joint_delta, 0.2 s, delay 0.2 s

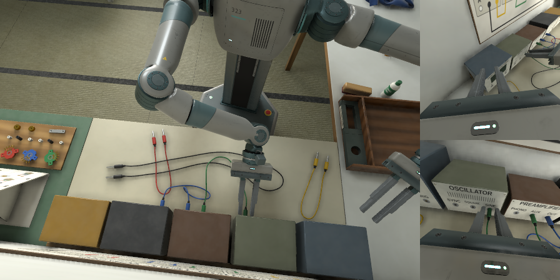R joints 92 -1 -112 97 -152 76 107, 703 158 59, 83 16 -54, 19 -98 0, 28. L joints 79 87 -70 110 -83 43 -6, 637 467 221, 73 -38 -58, -46 -89 0, 28. Torso joints 631. Camera 865 76 925, -39 -12 -91, -30 95 1

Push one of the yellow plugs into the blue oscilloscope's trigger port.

R584557554606588540474500 L481492507431765637117500
